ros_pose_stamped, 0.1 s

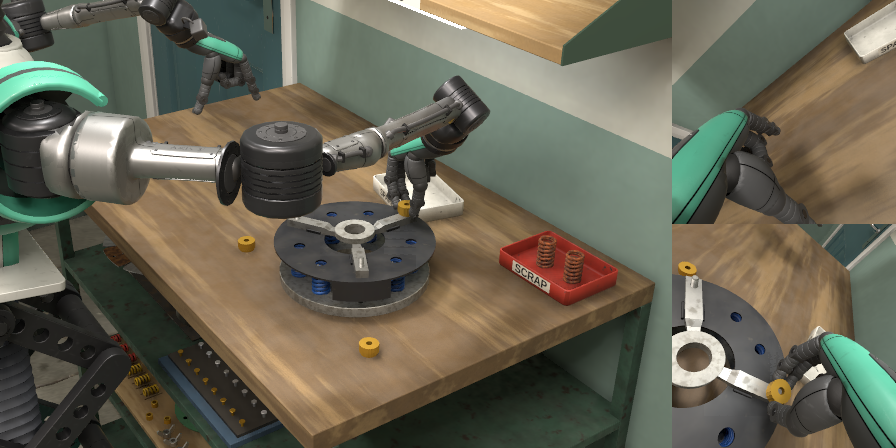R 575 -261 95, -2 -2 -100, 11 99 -2, 20, tips 15 29 124, 24 64 125, 6 63 125, -9 40 61, -21 39 55. L 485 155 146, 0 -1 -100, -100 0 0, 72, tips 16 13 123, 15 -106 124, 6 -43 74, -10 -40 66, -22 -39 59. Base. Camera -248 -1308 796, 48 73 -48, 83 -55 0
right_pose: {position: {x: 0.5746, y: -0.2612, z: 0.0946}, orientation: {x: -0.053, y: -0.998, z: 0.012, w: 0.009}}
right_gripper: {position: 0.0196}
right_thumb: {thumb_x: 0.0146, thumb_y: 0.0292, thumb_z: 0.1244}
right_index: {index_x: 0.0238, index_y: 0.0643, index_z: 0.1250}
right_middle: {middle_x: 0.0057, middle_y: 0.0633, middle_z: 0.1250}
right_ring: {ring_x: -0.0095, ring_y: 0.0401, ring_z: 0.0607}
right_little: {little_x: -0.0208, little_y: 0.0392, little_z: 0.0549}
left_pose: {position: {x: 0.4849, y: 0.1546, z: 0.1462}, orientation: {x: 0.708, y: -0.707, z: 0.003, w: 0.001}}
left_gripper: {position: 0.0721}
left_thumb: {thumb_x: 0.0156, thumb_y: 0.0126, thumb_z: 0.1226}
left_index: {index_x: 0.0153, index_y: -0.1055, index_z: 0.1238}
left_middle: {middle_x: 0.0062, middle_y: -0.0435, middle_z: 0.0742}
left_ring: {ring_x: -0.0096, ring_y: -0.0403, ring_z: 0.0664}
left_little: {little_x: -0.0217, little_y: -0.0394, little_z: 0.0593}
base: {forward: 0.0000, left: 0.0000, turn_left: 0.000}

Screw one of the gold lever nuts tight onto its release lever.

right_pose: {position: {x: 0.5736, y: -0.2603, z: 0.0922}, orientation: {x: -0.293, y: -0.956, z: 0.008, w: 0.007}}
right_gripper: {position: 0.0048}
right_thumb: {thumb_x: 0.0167, thumb_y: 0.0458, thumb_z: 0.1195}
right_index: {index_x: 0.0228, index_y: 0.0581, index_z: 0.1235}
right_middle: {middle_x: 0.0054, middle_y: 0.0557, middle_z: 0.1224}
right_ring: {ring_x: -0.0095, ring_y: 0.0403, ring_z: 0.0584}
right_little: {little_x: -0.0208, little_y: 0.0402, little_z: 0.0529}
left_pose: {position: {x: 0.4851, y: 0.1549, z: 0.1463}, orientation: {x: 0.708, y: -0.707, z: 0.003, w: 0.001}}
left_thumb: {thumb_x: 0.0156, thumb_y: 0.0125, thumb_z: 0.1226}
left_index: {index_x: 0.0157, index_y: -0.1059, index_z: 0.1235}
left_middle: {middle_x: 0.0062, middle_y: -0.0435, middle_z: 0.0743}
left_ring: {ring_x: -0.0096, ring_y: -0.0406, ring_z: 0.0661}
left_little: {little_x: -0.0215, little_y: -0.0394, little_z: 0.0587}
